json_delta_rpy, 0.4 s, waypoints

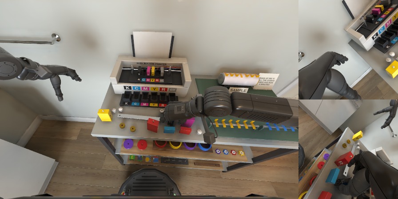R 329 -95 94, 20 -3 -98, 13 99 0, 37, tips 15 11 124, 15 82 126, 6 44 74, -10 40 66, -21 39 59. L 438 341 193, 0 0 -100, -97 25 0, 96, tips 15 12 123, 21 -106 124, 4 -106 125, -13 -107 122, -28 -104 102. Base. Head 0 50. Camera 79 1 564, 62 0 -78, 0 -100 0

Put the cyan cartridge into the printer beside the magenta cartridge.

{"right": {"position": {"x": -9.0, "y": -1.3, "z": -11.6}, "rotation": {"roll": -0.2, "pitch": -0.5, "yaw": 4.7}, "thumb": {"thumb_x": 0.0, "thumb_y": 0.2, "thumb_z": 0.0}, "index": {"index_x": -0.1, "index_y": 0.3, "index_z": 0.0}, "middle": {"middle_x": -0.2, "middle_y": 0.1, "middle_z": -0.2}, "ring": {"ring_x": -0.4, "ring_y": 0.8, "ring_z": -0.8}, "little": {"little_x": -0.4, "little_y": 0.9, "little_z": -0.5}}, "left": {"position": {"x": -0.1, "y": 0.1, "z": 0.0}}, "base": {"forward": 0.2, "left": 0.0, "turn_left": 0.0}}
